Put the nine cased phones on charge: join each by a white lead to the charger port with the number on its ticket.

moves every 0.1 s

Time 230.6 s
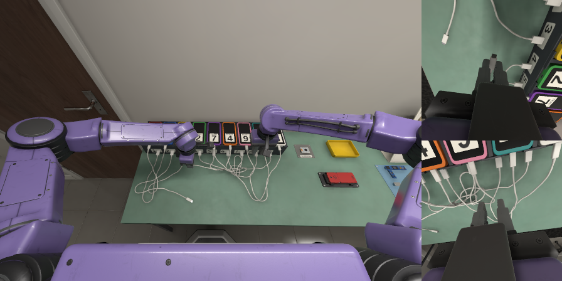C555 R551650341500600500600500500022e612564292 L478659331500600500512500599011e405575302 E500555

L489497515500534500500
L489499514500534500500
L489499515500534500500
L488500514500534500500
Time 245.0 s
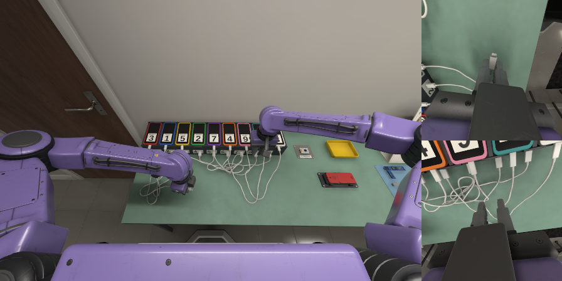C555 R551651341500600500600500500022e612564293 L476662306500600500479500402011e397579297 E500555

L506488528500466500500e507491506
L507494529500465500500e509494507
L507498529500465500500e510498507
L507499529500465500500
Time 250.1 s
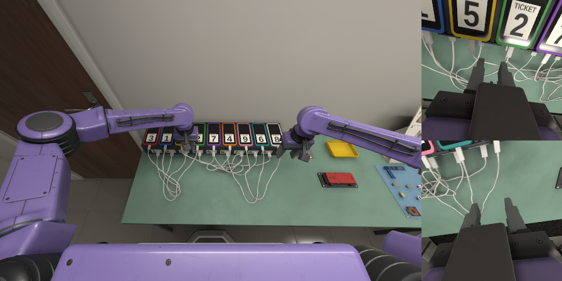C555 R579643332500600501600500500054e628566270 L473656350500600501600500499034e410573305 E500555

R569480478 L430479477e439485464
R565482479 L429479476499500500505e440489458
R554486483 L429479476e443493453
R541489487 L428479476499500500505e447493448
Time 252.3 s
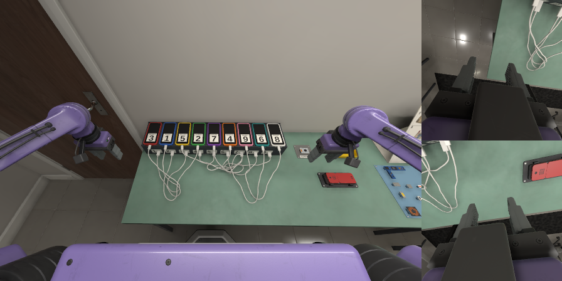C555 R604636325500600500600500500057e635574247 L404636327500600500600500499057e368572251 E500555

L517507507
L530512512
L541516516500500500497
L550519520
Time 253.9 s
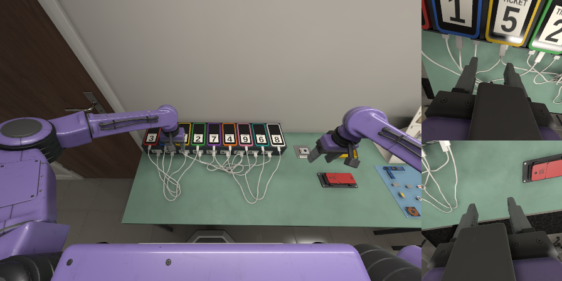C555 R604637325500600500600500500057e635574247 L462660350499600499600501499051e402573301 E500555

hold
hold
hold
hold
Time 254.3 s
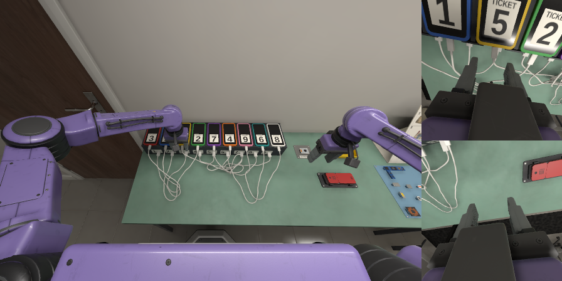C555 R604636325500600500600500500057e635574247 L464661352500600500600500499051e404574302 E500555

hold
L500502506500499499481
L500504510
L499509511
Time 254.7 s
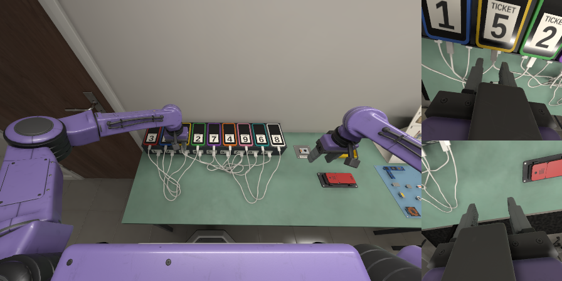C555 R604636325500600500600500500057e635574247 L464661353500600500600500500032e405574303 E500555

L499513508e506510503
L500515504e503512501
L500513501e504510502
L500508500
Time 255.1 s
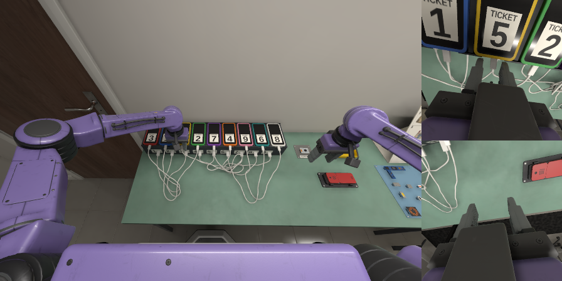C555 R604636325500600500600500500057e635574247 L464665355500600500600500500032e406577303 E500555

L500504500
hold
hold
hold
L500500500500500500468
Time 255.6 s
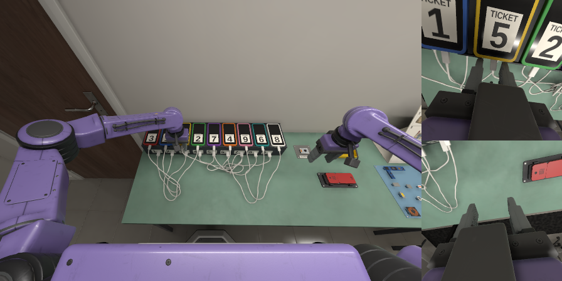C555 R604636325500600500600500500057e635574247 L464666355501600500600499500032e407578303 E500555

hold
hold
hold
L499499498
L499499496
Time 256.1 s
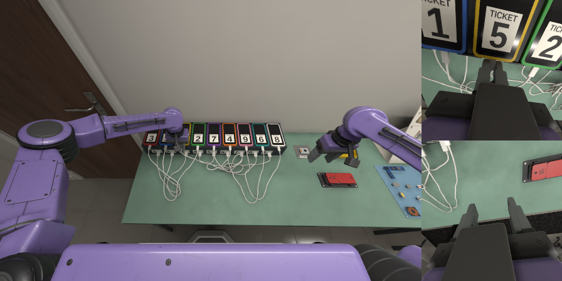C555 R604636325500600500600500500057e635574247 L464666355501600500600499500011e407578303 E500555

L499499493
L499499490
L499499487
L498499485
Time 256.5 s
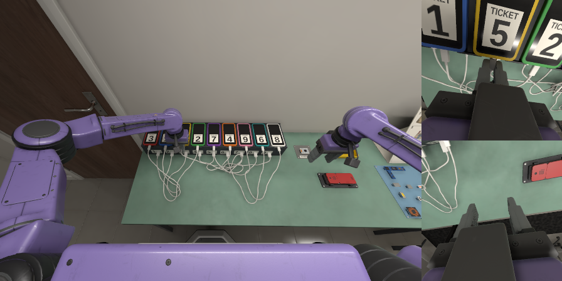C555 R604637325500600500600500500057e635574247 L464666352501600500600499500011e405577302 E500555

L495499485
L491500487
L487500488
L484500487e482500489
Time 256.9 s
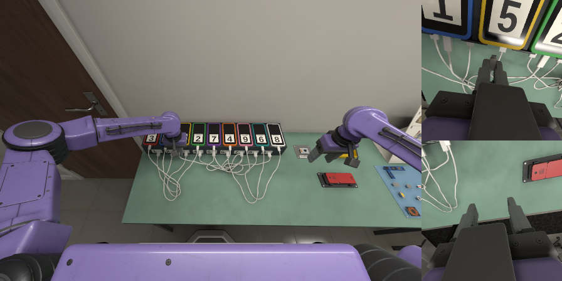C555 R604636325500600500600500500057e635574247 L462666349501600500600499500011e402576301 E500555

L483500486
L483500486
L486500489
hold
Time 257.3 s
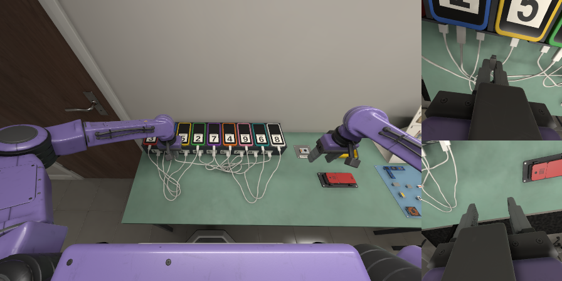C555 R604636325500600500600500500057e635574248 L457666345501600500600499500011e397576297 E500555

hold
hold
hold
hold
hold
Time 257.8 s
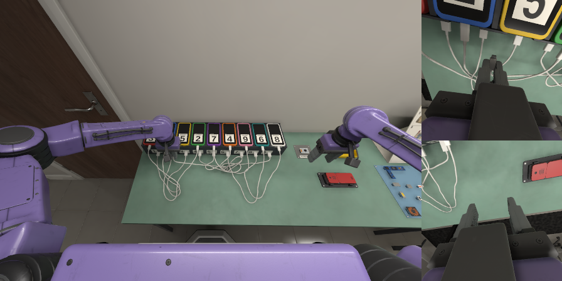C555 R604636325500600500600500500057e635574247 L456666344501600500600499500011e396575297 E500555

L497500495
L495500490
L493499485
L492499484
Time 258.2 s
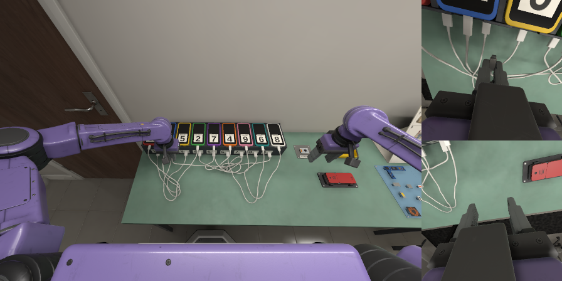C555 R604636325500600500600500500057e635574247 L455666341501600500600499500011e394575295 E500555

L491499484
L490500486
L489500487
L487500489
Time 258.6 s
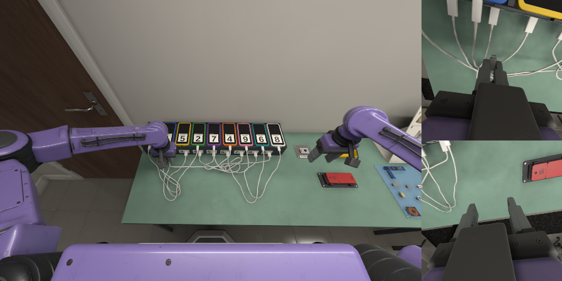C555 R604636325500600500600500500057e635574247 L452666336501600500600499500011e391574292 E500555

L486500490
L487500491
L490500494
hold
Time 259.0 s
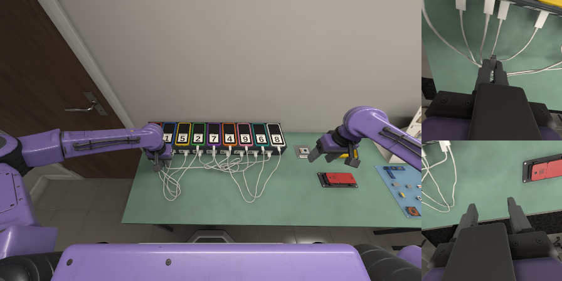C555 R604636325500600500600500500057e635574247 L449666334501600500600499500011e387574289 E500555

hold
hold
hold
L504499506e505502505
L511499512e512504511
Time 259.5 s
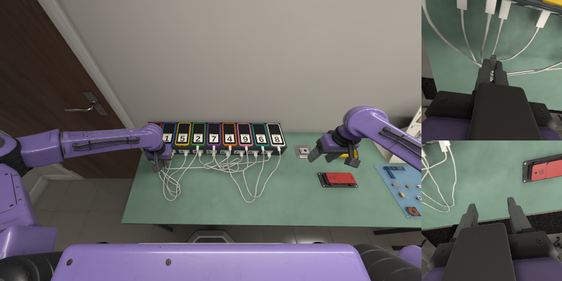C555 R604636325500600500600500500057e635574247 L449666334501600500600499500011e387574289 E500555

L522499522499501501500e522505520
L530500529
L536500534498501500500
L536499536498500500500
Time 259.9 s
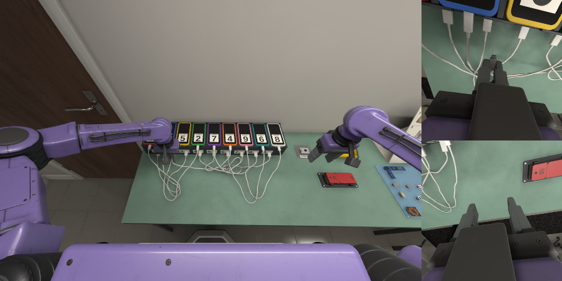C555 R604636325500600500600500500057e635574247 L457666342500600498600500499011e396575297 E500555

L529499532
L519499527
L509500517
hold
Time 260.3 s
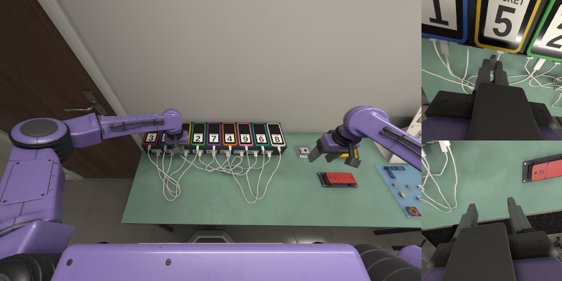C555 R604636325500600500600500500057e635574247 L464666351500600497600500500011e406576303 E500555

hold
hold
hold
L500499501500501500500
L499499503499501500500
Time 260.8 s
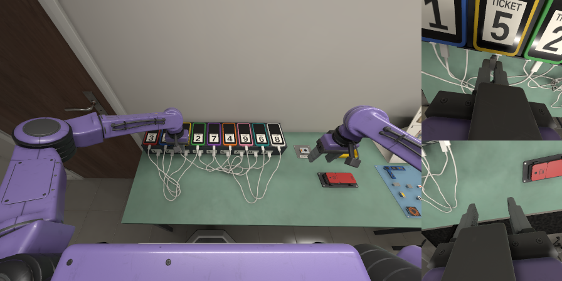C555 R604636325500600500600500500057e635574247 L464666352500600497600500499011e406576303 E500555

L499499505
L500499507
L500500509e505504502
L500500510e506505503
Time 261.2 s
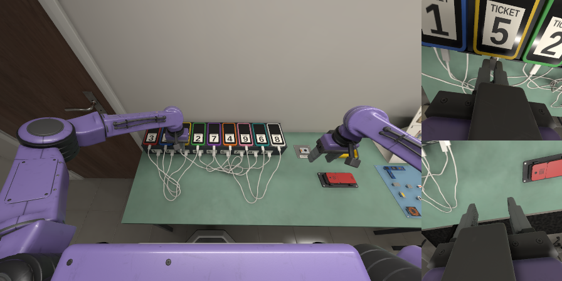C555 R604636325500600500600500500057e635574247 L464666354500600496600500498011e408577304 E500555

L500499511e506504503
L500499513e506503503
Le504502502
hold
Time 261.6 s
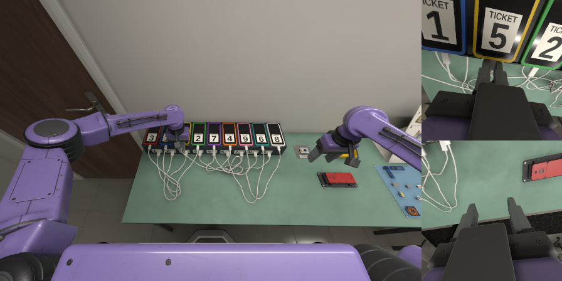C555 R604636325500600500600500500057e635574248 L464666356500600494600500498011e409578305 E500555

hold
hold
L499499505
L500499502
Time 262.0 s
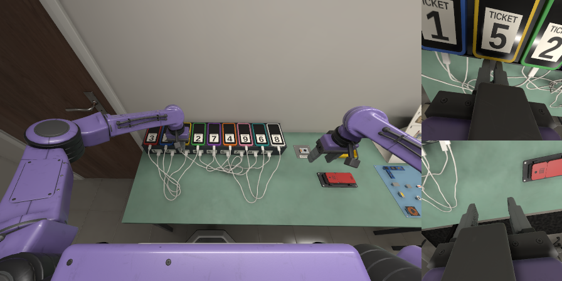C555 R604636325500600500600500500057e635574248 L464666356500600495600500498011e409578305 E500555

L500499499
L500499498
hold
L500499498
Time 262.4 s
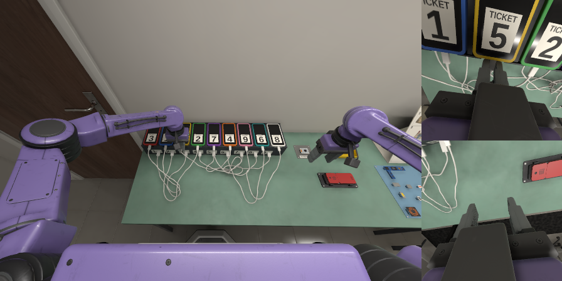C555 R604636325500600500600500500057e635574247 L464666355500600496600500499011e408578304 E500555

hold
hold
hold
R493505505 L500500499500500500510
R486512512500500500497 L500498499500500500507
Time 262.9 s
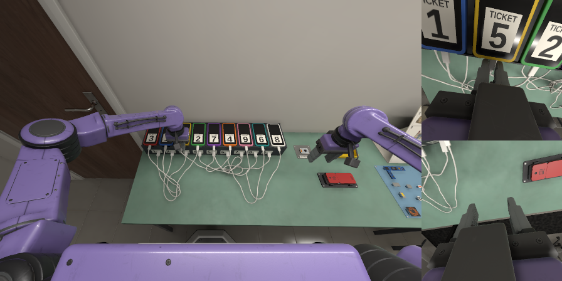C555 R604637325500600500600500500057e635574248 L464666355500600496600500499021e408577304 E500555

R474522523 L499493499
R465530532 L499486499
R458536538e481486562 L499478492
R455539540e476492564 L499471483
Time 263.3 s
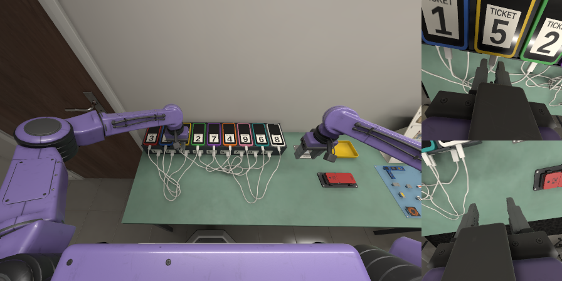C555 R594645334500600499600500500054e632568262 L464662354500600497600500499018e407575303 E500555

R454540539 L499470472
R456537538501500500497 L500472466e480482488
R463531532 L499479468e483486489
R471524525 L499485475e488492492
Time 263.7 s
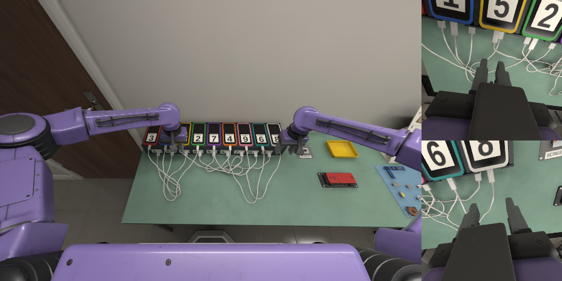C555 R581656346501600499600499500051e622568282 L464653345500600497600500499018e401569300 E500555

R482515515 L500491485
R491507508 L501495492
hold
hold
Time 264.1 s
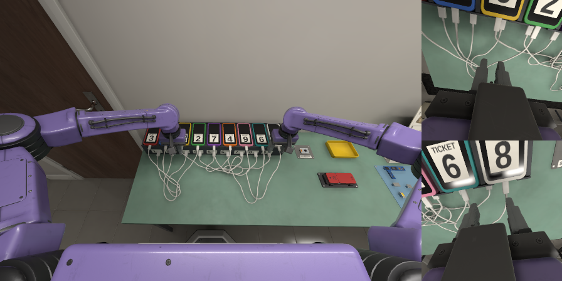C555 R576660350501600499600499500051e618569287 L464651341500600497600500499018e399568298 E500555

hold
hold
hold
hold
R497501505500500497473
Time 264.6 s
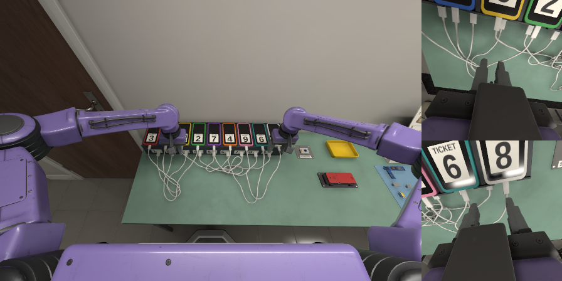C555 R576660350500600500600500500051e618569287 L464651341500600497600500499018e399568298 E500555

R494504509500501493500
R493512510500501492500
R495521508
R499528504500500497500
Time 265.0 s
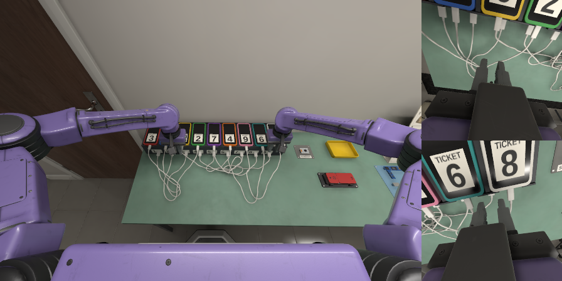C555 R575664353508600500600492499024e613569292 L464651341500600496600500499018e399568298 E500555

R502531502
R503532500
R503531500e494516505
R502527500e496516503
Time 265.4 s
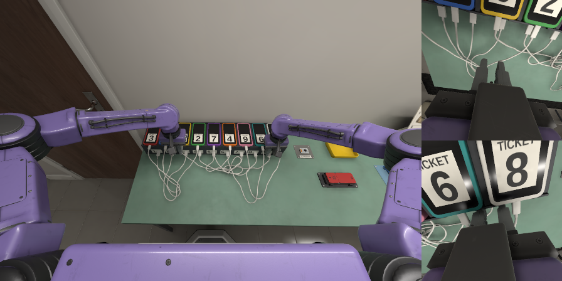C555 R575675353508600499600492499024e610573295 L464651341500600497600500499018e398568298 E500555

R502522500
R501514500
R501507500501500500496
R500502500501500503500
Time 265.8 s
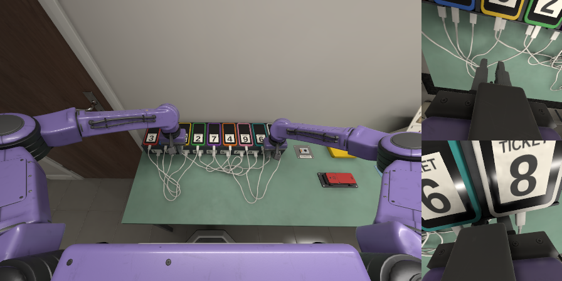C555 R576679353508600500600492499020e609577295 L464651341500600497600500499018e399568298 E500555

R500501499500500506500
R501500499500500507500
R501500500500500507500
hold
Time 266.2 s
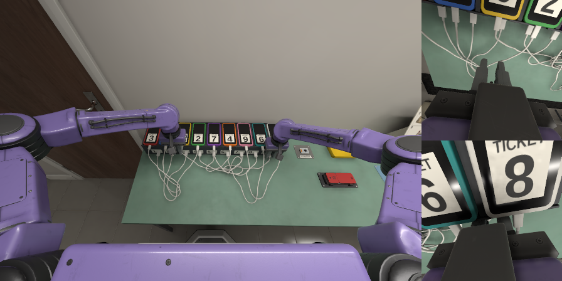C555 R576679353501600500600499499020e611577294 L464651341500600496600500499018e399568298 E500555

hold
hold
R500499500500500500480
hold
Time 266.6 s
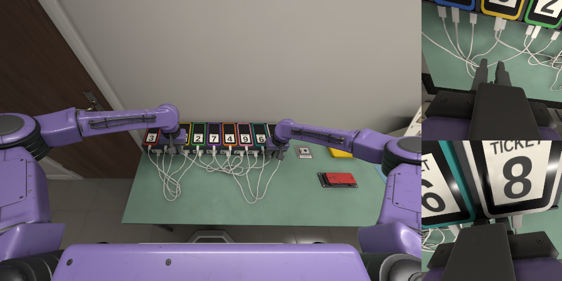C555 R576679353500600500600500499015e612578293 L464651341500600496600500499018e399568298 E500555

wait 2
R500500500
R500500502
R500500504
R500500506
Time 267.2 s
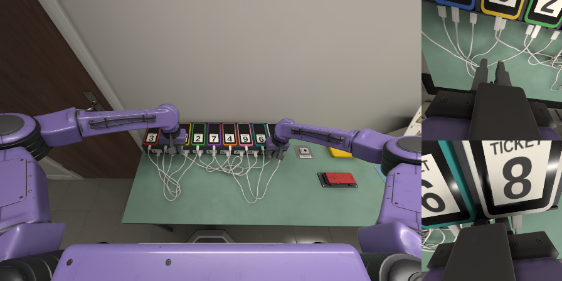C555 R576679354500600499600500499015e611578294 L464651341500600497600500499018e399568299 E500555

R500500509
hold
hold
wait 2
R500500504
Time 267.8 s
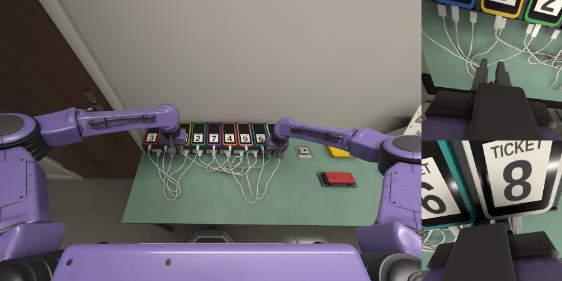C555 R576679355500600498600500499015e610578295 L464651341500600497600500499018e399568299 E500555

R500500501
R500500498
R500500497
hold
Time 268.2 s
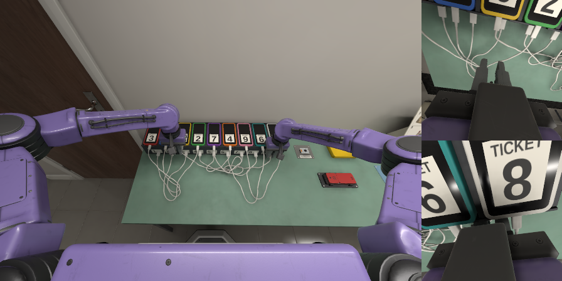C555 R576679353500600500600500499015e611577293 L464651341500600496600500499018e399568298 E500555

hold
hold
R499500497500500500510 L498491499
R499500497500500499505 L493482498500500500507
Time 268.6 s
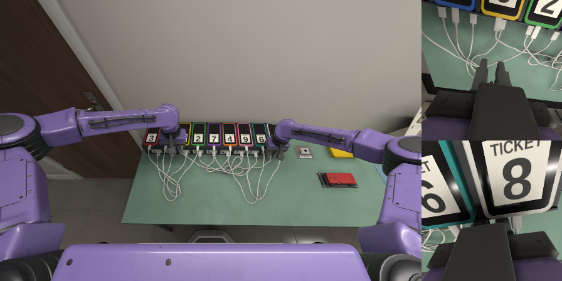C555 R576679353500600500600500499025e612577293 L464651341500600496600500499018e398568298 E500555

R500499498500500496500 L477478494
R500498499500500492500 L460481490501500500507e466494472
R499490500 L443485487e455499460
R497481500500500495500e500491499 L433487484501500500508e453501452
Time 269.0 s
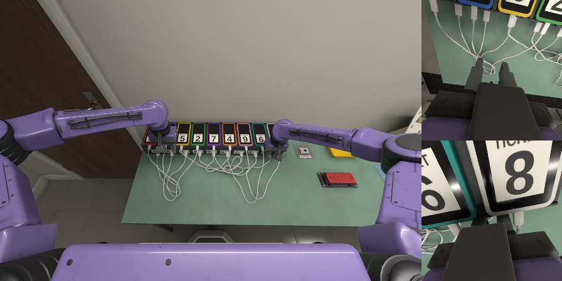C555 R576679352505600500600495499020e610576294 L454645339500600497600500499032e389565291 E500555

R497469500e506487495 L428488483501500500500e455503447
R497462499e509484493 L428488482501500500507e458505442
R498456500e508481492 L428488482e463509441
R498455499500500500503e508480491 L429488482501500501507e469511441
